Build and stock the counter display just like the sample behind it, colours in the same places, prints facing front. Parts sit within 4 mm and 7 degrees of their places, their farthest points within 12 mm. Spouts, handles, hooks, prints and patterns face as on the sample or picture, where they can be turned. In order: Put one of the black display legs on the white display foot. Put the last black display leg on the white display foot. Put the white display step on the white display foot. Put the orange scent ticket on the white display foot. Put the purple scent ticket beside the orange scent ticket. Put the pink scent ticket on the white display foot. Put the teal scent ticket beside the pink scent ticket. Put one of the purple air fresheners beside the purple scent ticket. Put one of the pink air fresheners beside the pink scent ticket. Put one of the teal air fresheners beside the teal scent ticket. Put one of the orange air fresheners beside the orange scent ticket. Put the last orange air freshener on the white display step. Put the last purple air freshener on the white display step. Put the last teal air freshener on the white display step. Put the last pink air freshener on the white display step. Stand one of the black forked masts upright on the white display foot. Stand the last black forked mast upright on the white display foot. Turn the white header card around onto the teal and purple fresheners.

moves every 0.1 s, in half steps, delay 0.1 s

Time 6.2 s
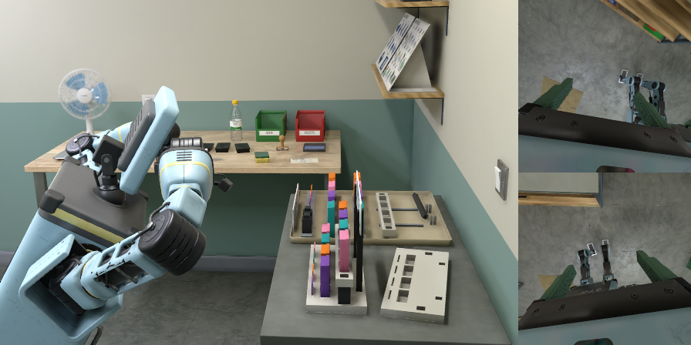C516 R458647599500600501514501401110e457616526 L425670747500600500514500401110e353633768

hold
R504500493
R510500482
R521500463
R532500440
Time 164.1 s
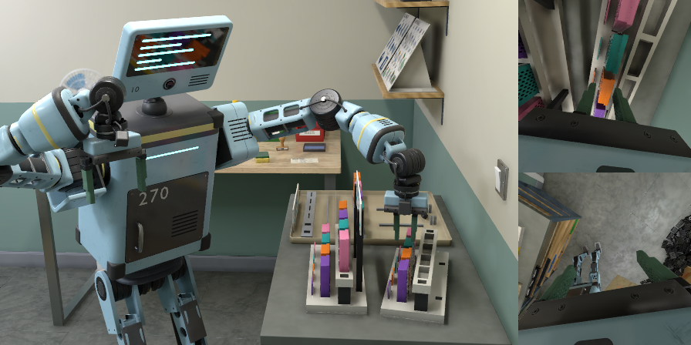C516 R421610578500600500423500436110e353590578 L596674662501600501596499472038e549593718

L498502608502498501500
L497502610502496501500
L495502608
L497502610500496500500
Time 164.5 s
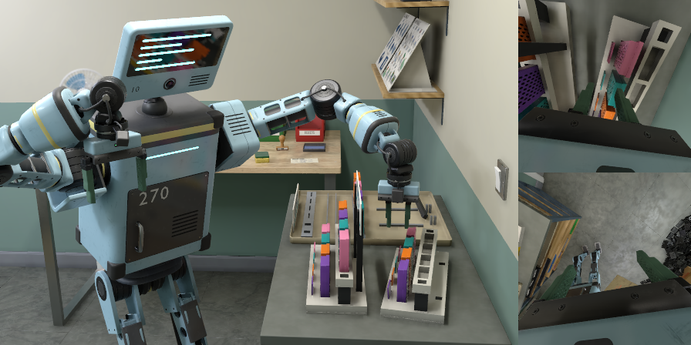C516 R422610578500600500423500436110e353590578 L595674685501600501597499474038e550590740

L497504610
L497504610502496501500
L498502608e474556606
L497502600502498501500e469588605
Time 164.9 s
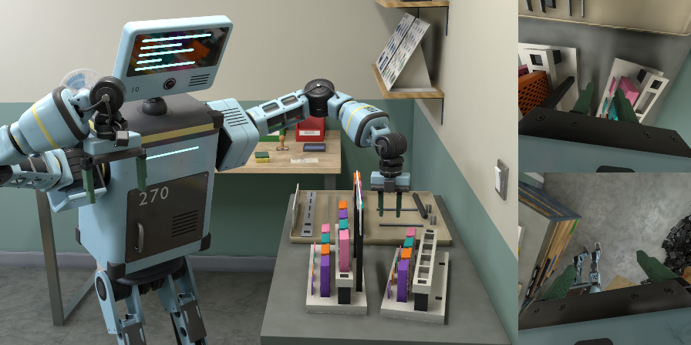C516 R421610578500600500423500436110e353590578 L594675709501600501597499477038e546594764

L497504584e471626588
L498502571500498500500e471648562
L499504575e464650540
L500502594503496500500e457622529
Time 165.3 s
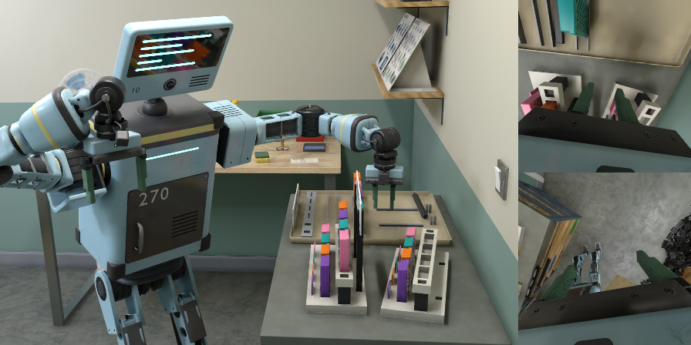C516 R421610578500600500423500436110e353591578 L593675726500600500597500477038e539620783

L497502610503496500500e455576532
L496504617502496501500e455532541
L496504617502496501500e455510544
L498502614503496500500e458494543
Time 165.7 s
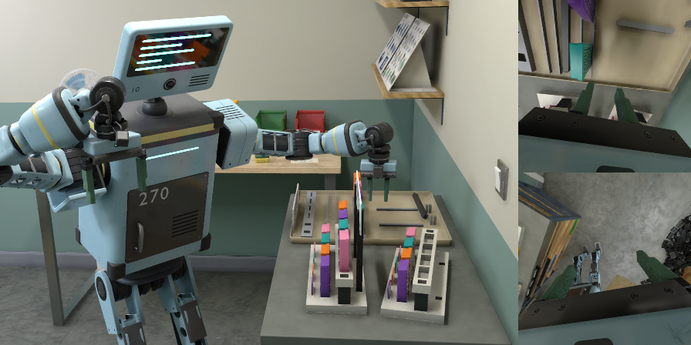C516 R421610578500600500423500436110e353590578 L592676749500600500598500480038e529639790

L497502612503496500500e460486542
L498502611e465492533
L499500609500496500500e467486530
L497504610e470486527
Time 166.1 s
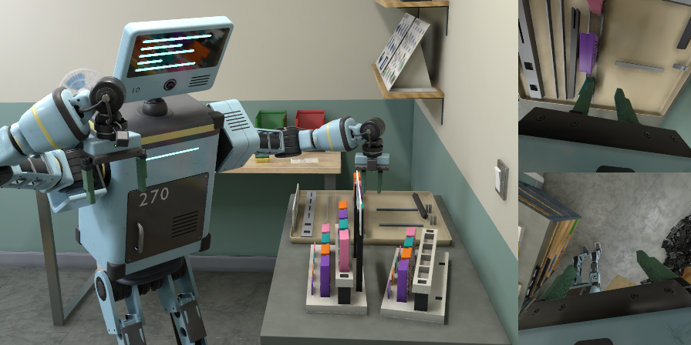C516 R421610578500600500423500436110e353590578 L591677774500600500598500483038e520639799

L497504610503496500500
L498504611
L498500608500498500500
L497504610500496500500
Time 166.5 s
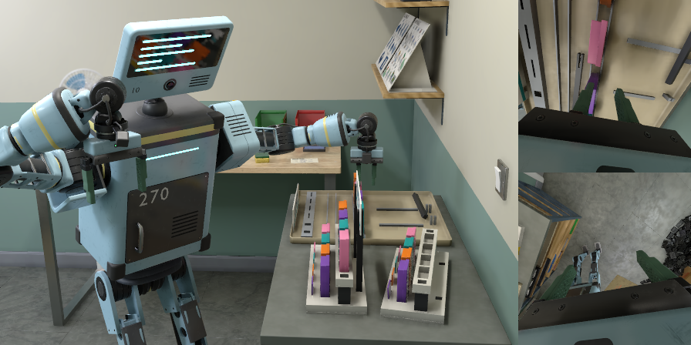C516 R421610578500600500423500436110e353590578 L590678798500600501599500485038e515637803

L498504608
L499504609503498500500
L501502605503496500500
L500502597
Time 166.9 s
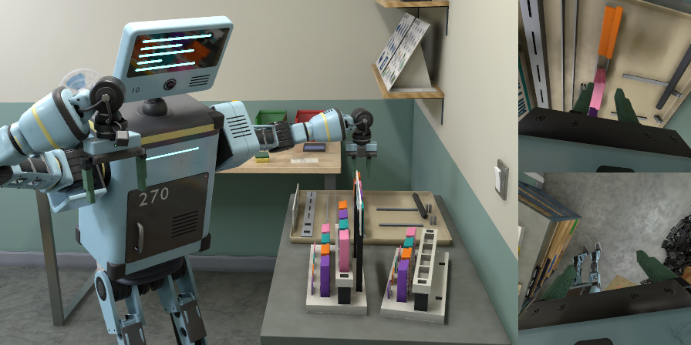C516 R421610578500600500423500436110e353590578 L588678819499600500599501487038e515634804

L501502579501498498500
L499502554
L501500530
L502500513
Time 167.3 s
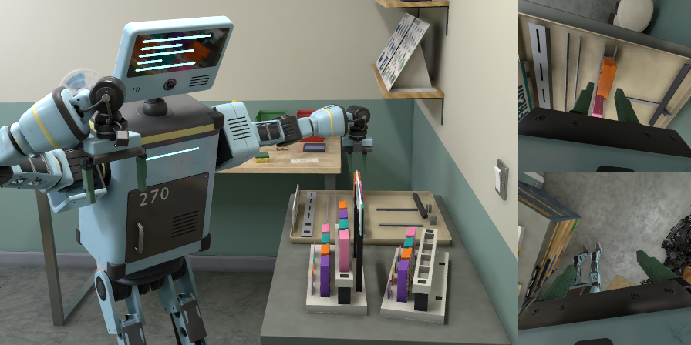C516 R421610578500600500423500436110e353590578 L587679840499600500599501489038e521628801

hold
hold
hold
hold
L501508498502498501500
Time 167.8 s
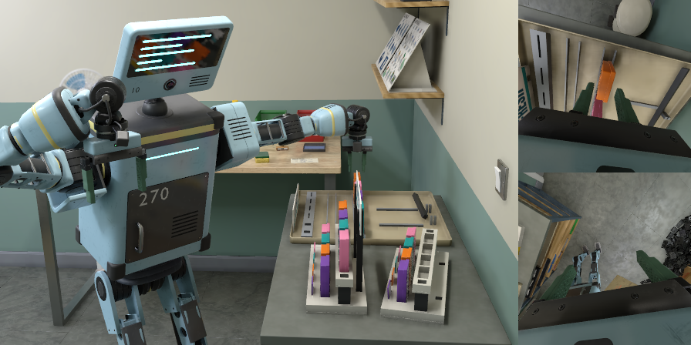C516 R421610578500600500423500436110e353590578 L588679841500600501599501489038e523627800

L504518498
L504532498
L501540498
L500536500
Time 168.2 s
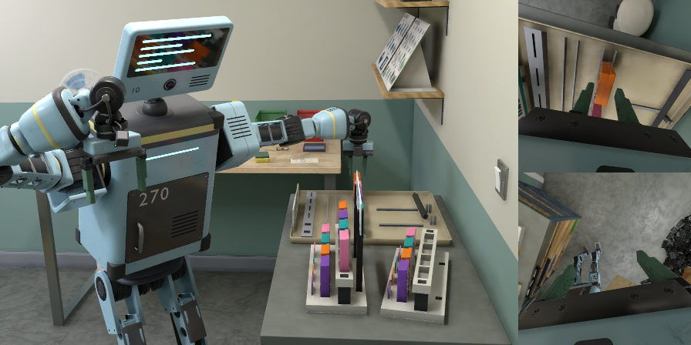C516 R421610578500600500423500436110e353590578 L588684841499600502600501490038e524628799

L500524500
L500512500
hold
hold
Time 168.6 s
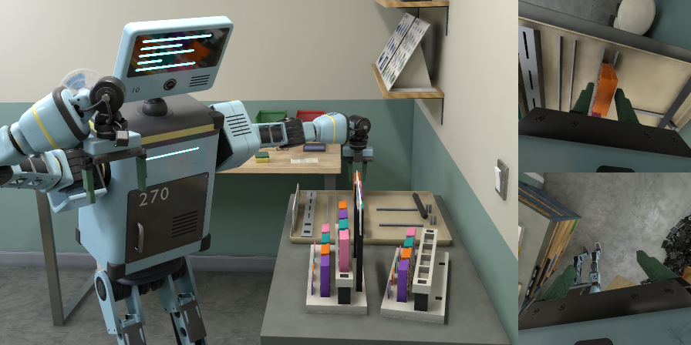C516 R421610578500600500423500436110e353590578 L588689841499600502600501490038e524630798

L500498500500500500462
hold
hold
hold
hold
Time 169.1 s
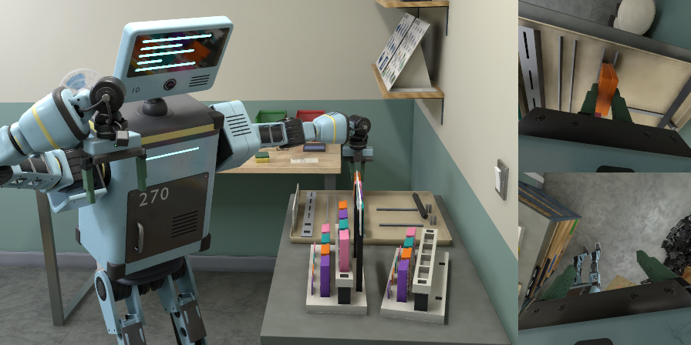C516 R421610578500600500423500436110e353590578 L588689841499600502600501490023e524630798

hold
L500488500
L500474500
L500456500
L500438500e493486505
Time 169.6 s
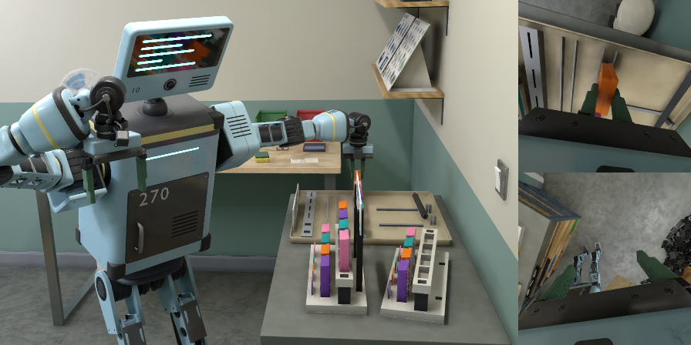C516 R422610578500600500423500436110e353590578 L588685841499600502600501490023e524629798

L498418499
L498406499500500500500
L501408493
L503420484e506482492
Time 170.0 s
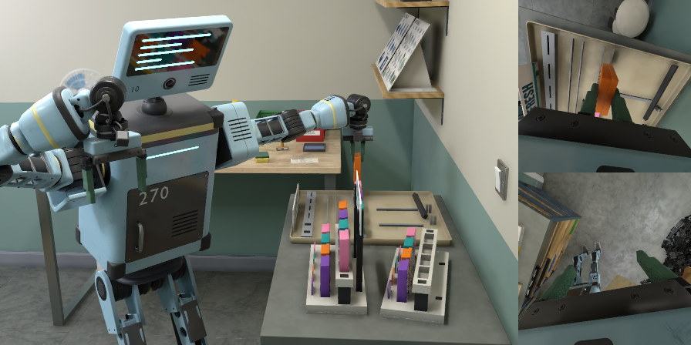C516 R421610578500600500423500436110e353590578 L588669841499600502600501490023e523623799

L506442465500502500500e503502497
L511464447500502500500e493508505
L513484425502502501500e488518508
L517492405500504500500e491524505
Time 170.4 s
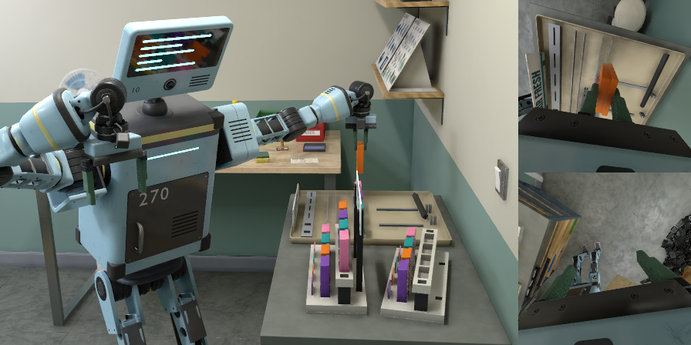C516 R422611578500600500423500436110e353591578 L590656834500600502599501489023e524622799

L519500396e497518500
L521502392497504500500e503508497
L521500392497504500500
L521500392497504500500
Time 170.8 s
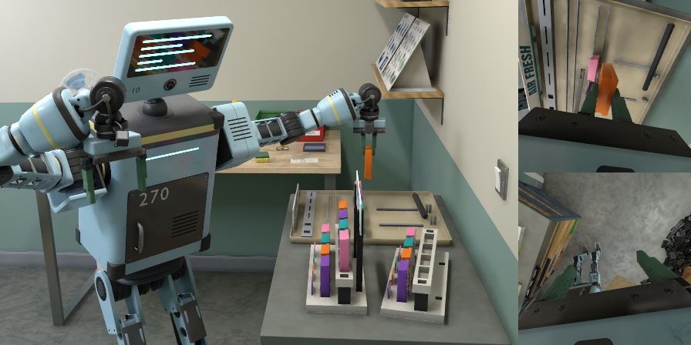C516 R421610578500600500423500436110e353590578 L595655809500600503599501486023e522626800

L521500392498504499500
L521500392498504499500
L522500390499504502500
L522500390499504502500
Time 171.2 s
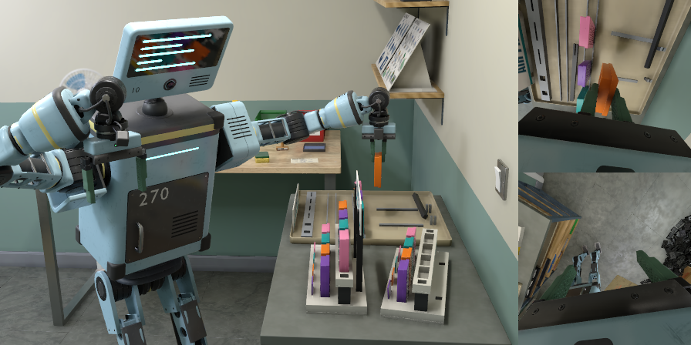C516 R421610578500600500423500436110e353590578 L599655786500600502599500483023e526625797

L521500392498504499500
L521498395498504499500
L521498395498504499500
L519500393500504500500
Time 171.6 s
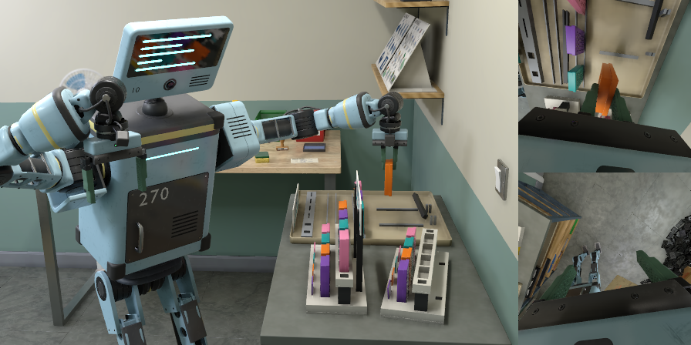C516 R421610578500600500423500436110e353590578 L604655762500600502598500480023e534620789

L519500393500504500500
L521500395500504500500
L521500395498504499500
L521498395498504499500
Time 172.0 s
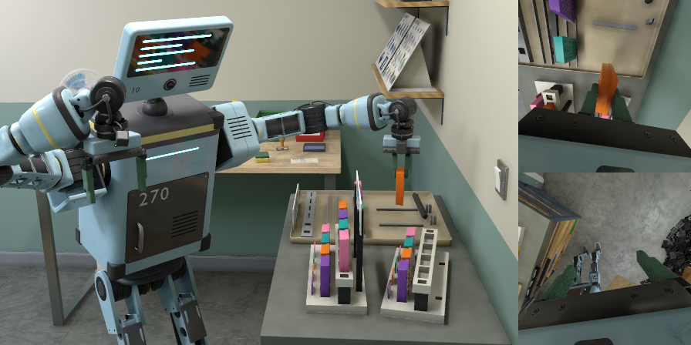C516 R421610578500600500423500436110e353590578 L609655739500600502597500477023e543613778

L521500395500504500500e530460421
L521500395500504500500e527458413
L521498395498504499500
L519500396
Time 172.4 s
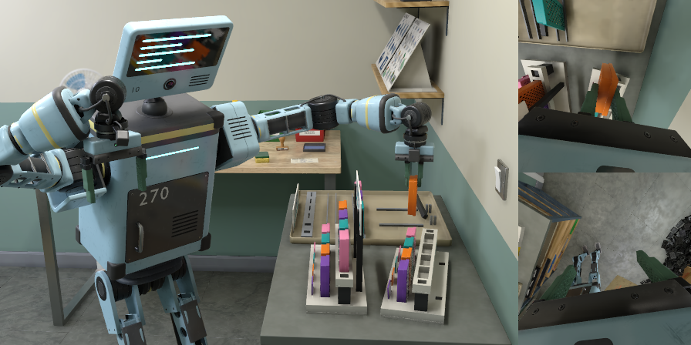C516 R421610578500600500423500436110e353590578 L614655715500600502597500474023e550605760

L518502400500504500500
L518502408
L514514431
L509526452498502499500
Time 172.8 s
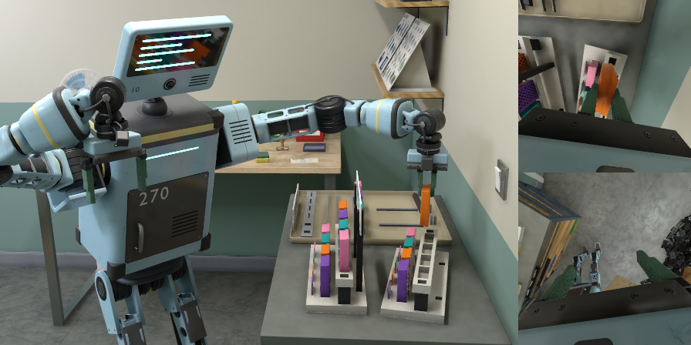C516 R422610578500600500423500436110e353590578 L618656694500600502596500472023e553602737

L507530477
L504524493e500504487
L500514500
hold
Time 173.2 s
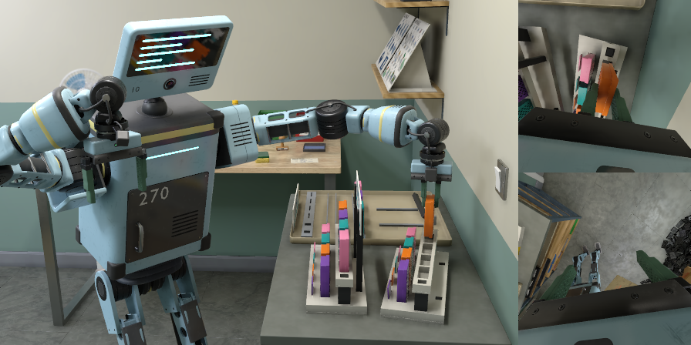C516 R422610578500600500423500436110e353590578 L619662690501600501596500472023e553604729

L499502502
hold
L500500500
hold
hold
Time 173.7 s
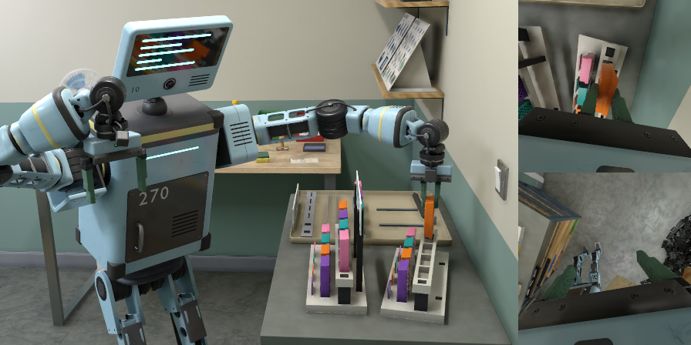C516 R421610578500600500423500436110e353590578 L619662690501600501596499472023e553604730

L500502500
L502504501
L503508503
L503510500
L503510500
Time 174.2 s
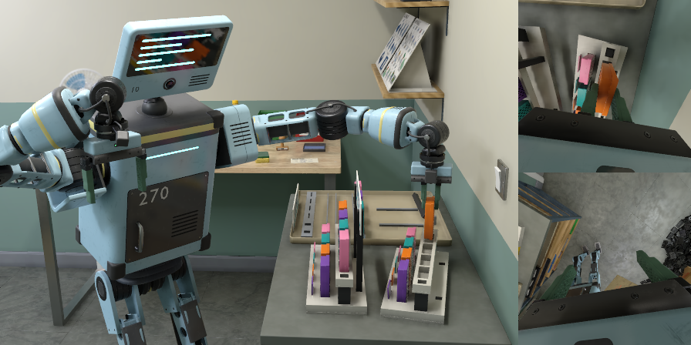C516 R421610578500600500423500436110e353590578 L620663690501600501596500472023e553604729

L500508500
L499508502
L500510500
L500510500
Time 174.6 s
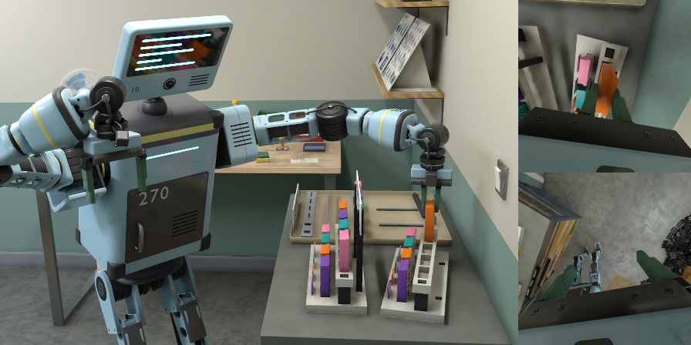C516 R421610578500600500423500436110e353590578 L620665690501600501596499472023e553605729

L500510500e500496497
L500510500
L498508499
L500508500
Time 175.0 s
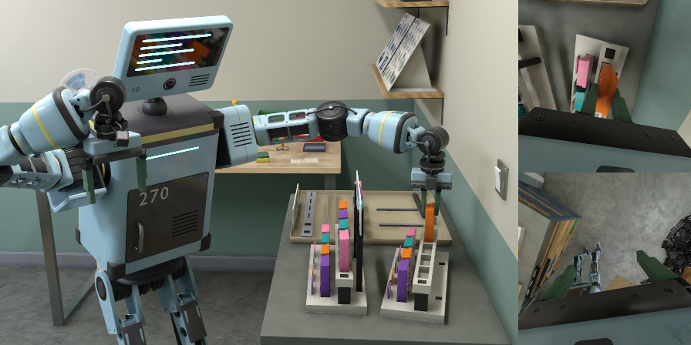C516 R421610578500600500423500436110e353590578 L620668690501600501596499471023e553605729

L502510501
L500508500
hold
hold
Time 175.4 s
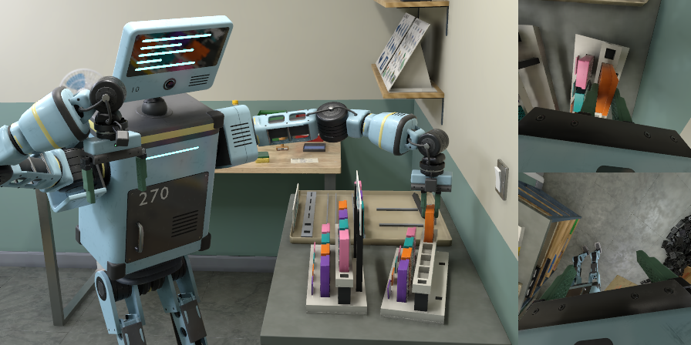C516 R421610578500600500423500436110e353590578 L620669690501600501596499472023e554606729

L500502500500500500511
hold
hold
hold
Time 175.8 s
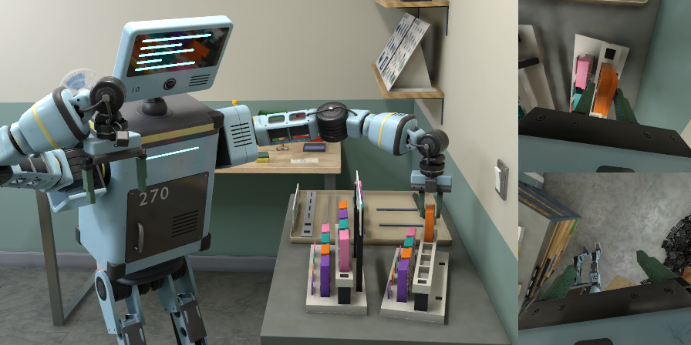C516 R422610578500600500423500436110e353590578 L620670690501600501596499472034e554606729

L500498500500500500504
L500490500
L500478500
L499460502
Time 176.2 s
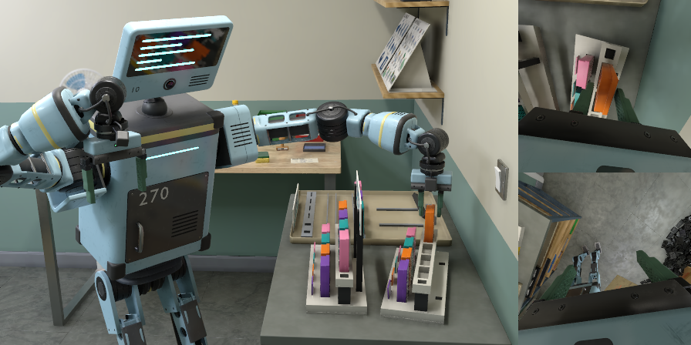C516 R421610578500600500423500436110e353590578 L620668690501600501596499472038e553606729

L498450506
L493458518
L487472534502498501500
L481490554
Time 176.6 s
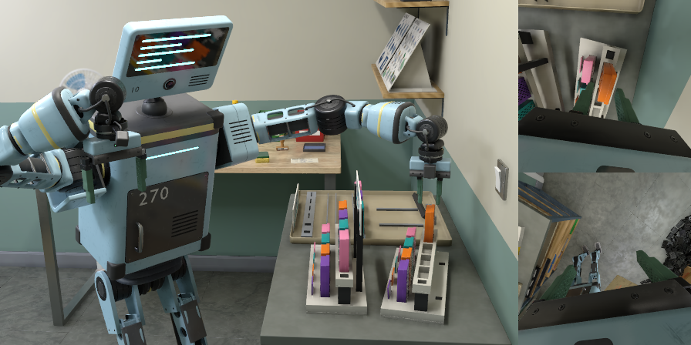C516 R421610578500600500423500436110e353590578 L619659693501600502596499472038e553601731

L474504572499496502500
L469514586499494502500
L467520592500494500500
L464522593502494501500e476534606
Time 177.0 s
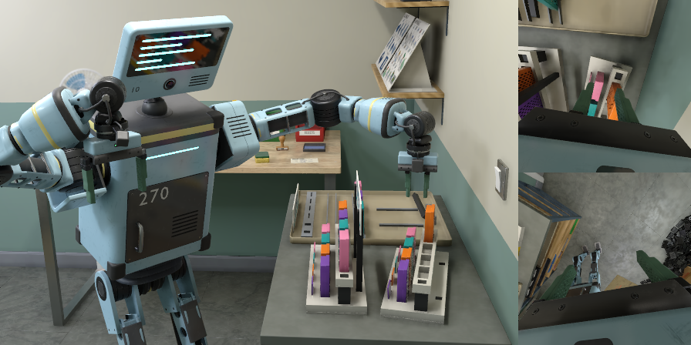C516 R422610578500600500423500436110e353590578 L614660706501600501597500474038e551599751

L462522591e472548602
L465522594500496500500
L465524594500494500500
L465520594500494500500
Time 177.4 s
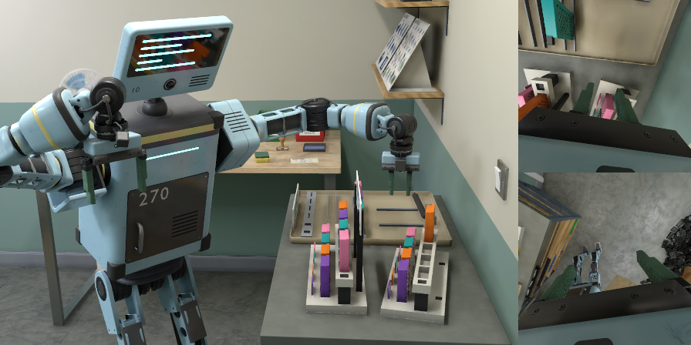C516 R422610578500600500423500436110e353590578 L605665727501600502598500478038e545609773

L464522593502494501500
L464522593
L465522594502496501500e449572548
L465524594500494500500e443562546
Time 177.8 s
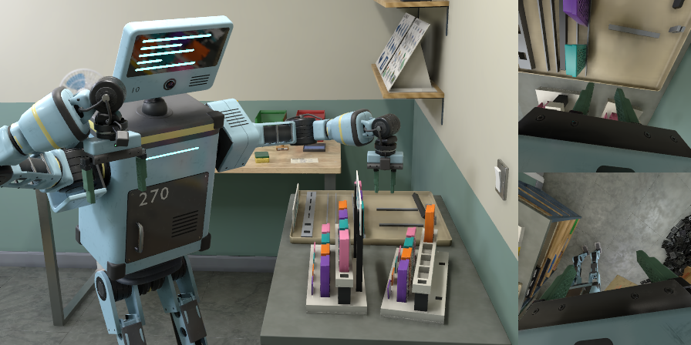C516 R421610578500600500423500436110e353590578 L597669747500600501598500482038e534626789

L464524595500494500500e441554542
L465522594502494501500e441530542
L465522591502494501500e443506543
L469518581e448502537
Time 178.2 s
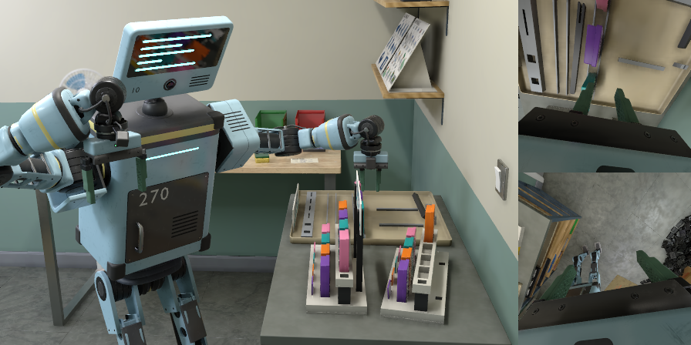C516 R421610578500600500423500436110e353591578 L588675770500600501599500487038e521638798

L473518569500496500500
L482512550
L490506531
L496504515
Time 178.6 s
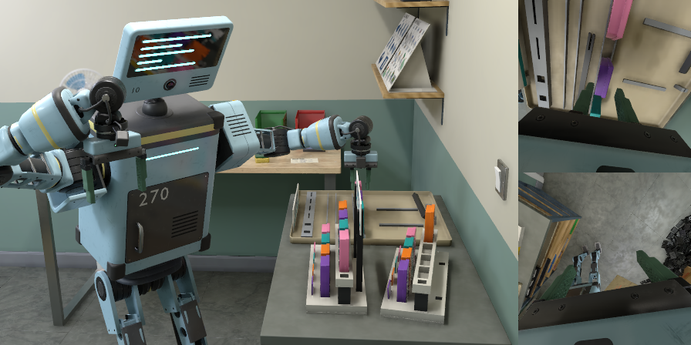C516 R421610578500600500423500436110e353590578 L583678783500600501599500489038e511639804

hold
hold
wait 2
L500510497
L500522497
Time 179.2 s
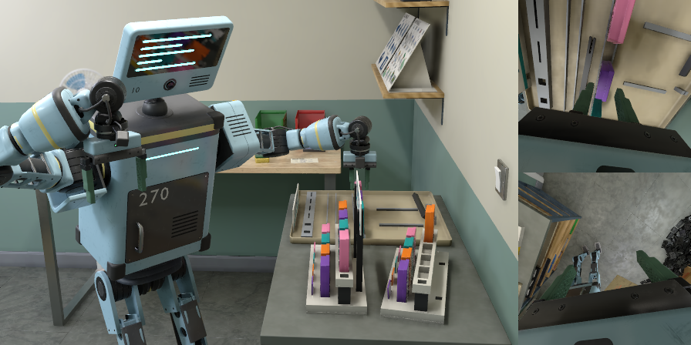C516 R421610578500600500423500436110e353590578 L582678785500600502599500489038e510640805

L498536499502498501500
L498544499
L500538500
L500524500
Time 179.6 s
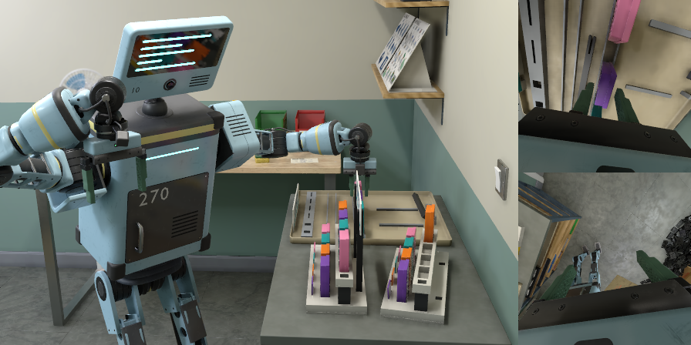C516 R421610578500600500423500436110e353590578 L582684785499600502600501490038e509641805

L500512500
hold
hold
L500500500500500500462
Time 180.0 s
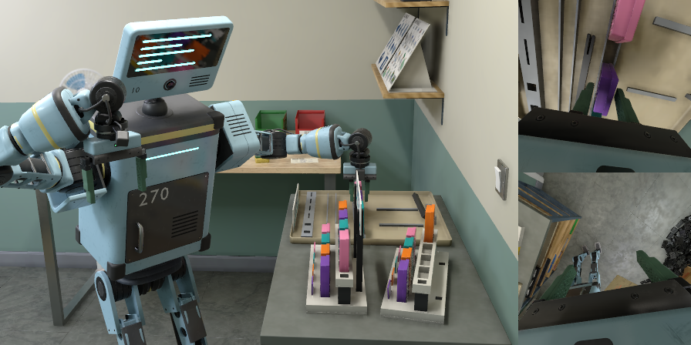C516 R421610578500600500423500436110e353590578 L582689784499600502600501490038e509642805

hold
hold
hold
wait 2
L500490500
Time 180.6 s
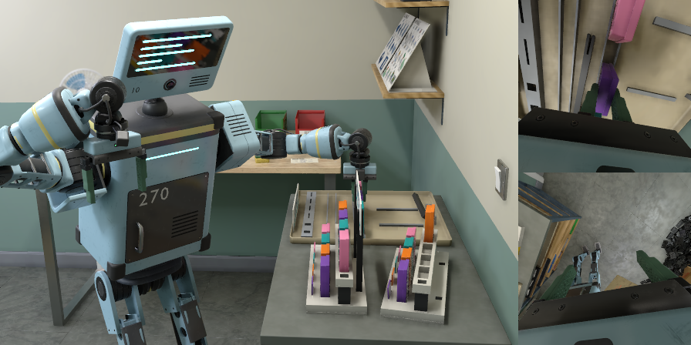C516 R421610578500600500423500436110e353590578 L582689784499600502600501490023e509642805

L500476500
L500460500
L500446500
L500428500e509472505
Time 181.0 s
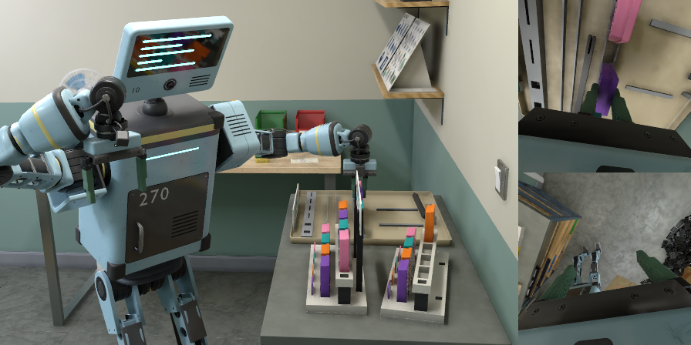C516 R421610578500600500423500436110e353590578 L582684785500600502600501490023e510641805

L500418500e512462502
L500420500500500500500e514470499
L500430497e514480496
L501452496
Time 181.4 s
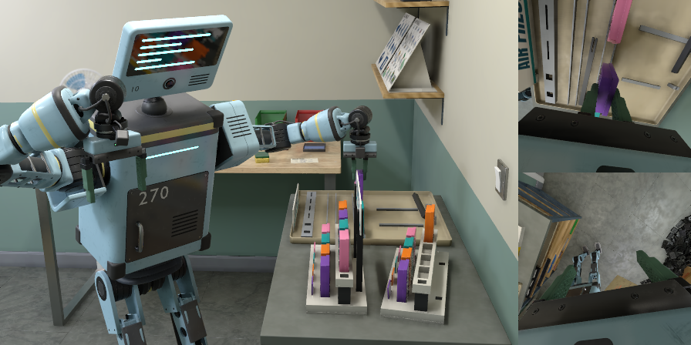C516 R421610578500600500423500436110e353590578 L582669785500600502600500490023e512635805

L502470494
L500486497
L500496500
hold
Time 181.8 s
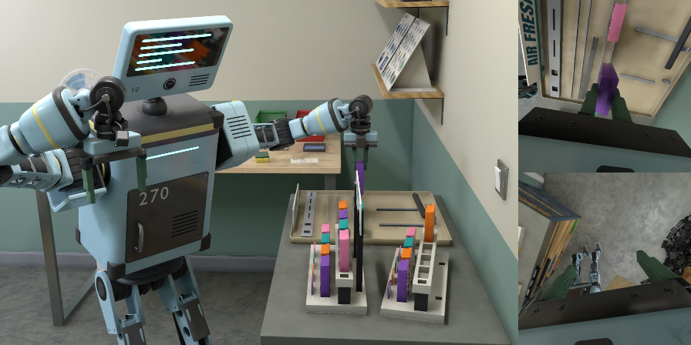C516 R422610578500600500423500436110e353590578 L582660784500600502600501490023e514633804

hold
hold
B502499495
B509498481
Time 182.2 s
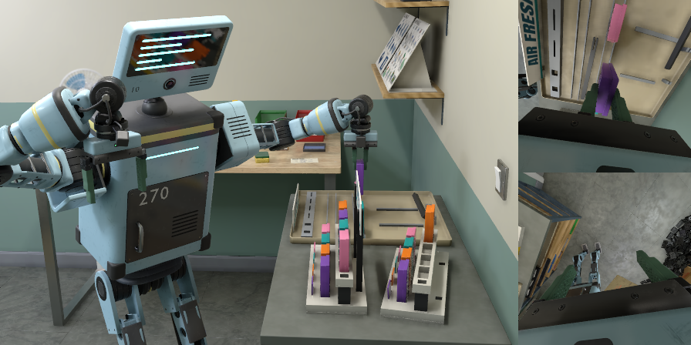C516 R421610578500600500423500436110e353590578 L582660784500600502600500490023e514633804

B517497463
B522496451
B522495449
B518496458
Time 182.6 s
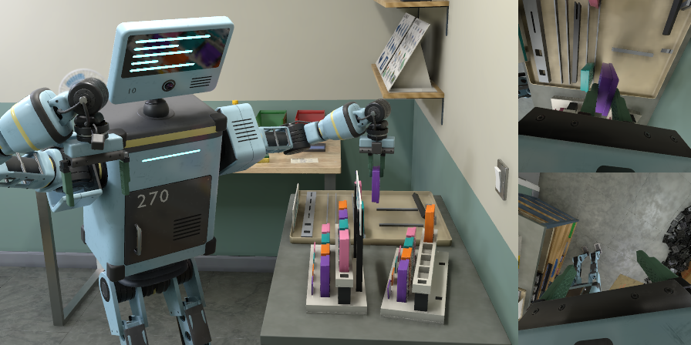C516 R411610572500600500416500446110e344590579 L595660757500600502598501479023e527633789

B511498476
hold
hold
L500500503
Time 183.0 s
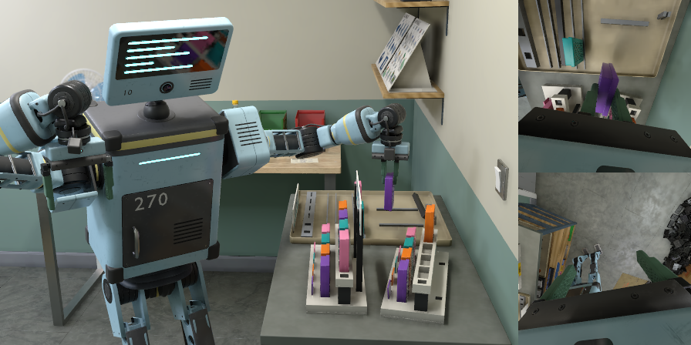C516 R405610569500600500413500451110e337590581 L600660742500600502596501473023e537633774

hold
hold
hold
hold
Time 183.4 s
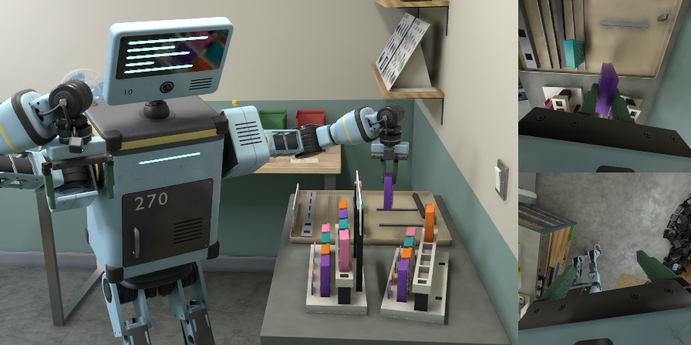C516 R405610569500600500413500451110e337590581 L600660743500600502596500473023e536633775

hold
L501496490
L504490477
L509480455
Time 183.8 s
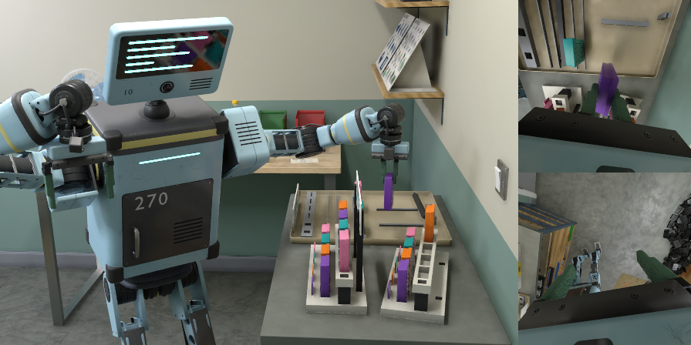C516 R405610569500600500413500451110e337590581 L600659741500600502596500473023e537632775

L512474437
L513466419
L516462409
L517460405
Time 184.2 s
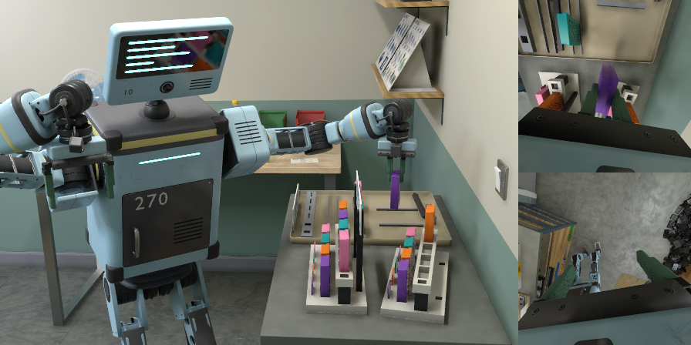C516 R405610569500600500413500451110e337590581 L603653726500600502596501473023e544628768

L517462405498502499500
L516460406
L516460406
L516462406
